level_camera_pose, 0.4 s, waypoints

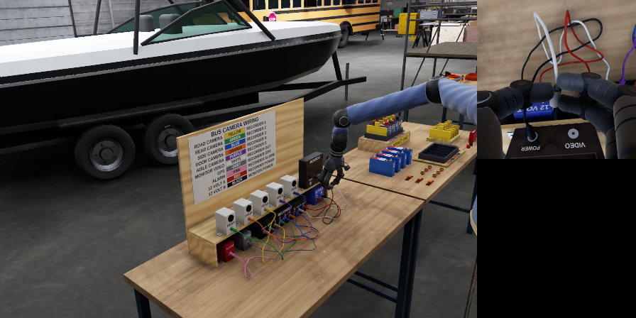R 417 859 1849, -10 99 13, -82 -1 -58, 3, tips 0 -14 159, 15 10 159, -15 12 161. Base. Camera 1012, -2 35 94, 100 5 0
R604715712490599513418499442003t500500500i500500500m500500500 B500500500

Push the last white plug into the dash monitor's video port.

R592717718487598512435500424000t500514491i500490494m500486492
